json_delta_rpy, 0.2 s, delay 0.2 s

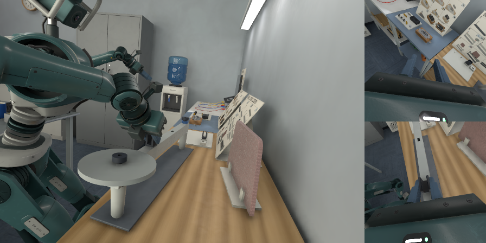R 335 -306 150, 44 60 -67, 80 -60 0, 22. L 442 426 291, 81 13 -57, 16 -99 0, 44. Base. Camera 210 -868 337, 34 91 -22, 94 -33 11

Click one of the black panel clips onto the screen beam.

{"right": {"position": {"x": 0.0, "y": 0.3, "z": 1.1}, "grip": 0.00}}
